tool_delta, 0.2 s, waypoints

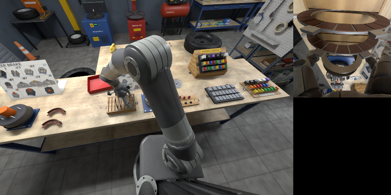R -140 669 456, 30 95 5, -17 0 99, 114, tips 0 -70 176, 30 121 160, 0 68 178, -30 121 161. Camera 745, 0 82 58, 100 0 0

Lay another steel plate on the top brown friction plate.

R500500500500500500487t500498501i500501499m500494501r500501499
